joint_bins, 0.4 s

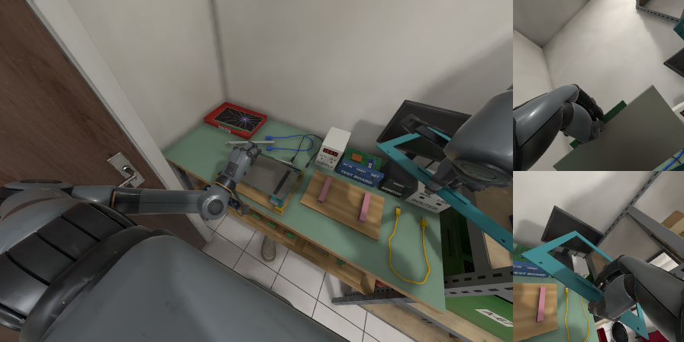R joints 113 84 -91 129 -108 97 -75, 462 -210 317, 13 -12 -99, 74 -65 17, 27, tips 17 26 123, 26 69 125, 6 70 124, -14 43 57. L joints -8 73 -41 123 -86 -61 136, 480 222 191, 93 -6 -35, -35 2 -94, 0, tips 17 -43 121, 24 -55 125, 6 -54 124, -14 -43 56. Torso joints 707. Base. Camera 117 35 605, 56 28 -78, 46 -89 0

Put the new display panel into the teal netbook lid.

128 128 128 128 128 128 128 32 128 128 128 128 128 128 128 128 128 128 128 128 128 127 126 124 123 128 133 0 128 128 128 128 128 128 128 128 128 128 128 128 128 128 128 128
